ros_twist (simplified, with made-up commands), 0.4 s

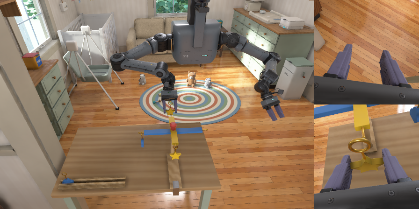R 501 -217 220, 82 0 -57, 0 -100 0, 56. L 529 425 157, 71 32 -63, 41 -91 0, 52. Base. Camera 1429 -310 937, -81 1 -58, 4 100 -3

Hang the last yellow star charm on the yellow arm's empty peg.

right_twist: {linear: {x: 0.022, y: 0.000, z: -0.035}, angular: {x: 0.00, y: 0.00, z: 0.00}}
right_gripper: {position: 0.046}
left_twist: {linear: {x: 0.000, y: 0.000, z: 0.000}, angular: {x: 0.00, y: 0.00, z: 0.00}}
left_gripper: {position: 0.052}
cmd_vel: {linear: {x: 0.000, y: 0.000}, angular: {z: 0.000}}
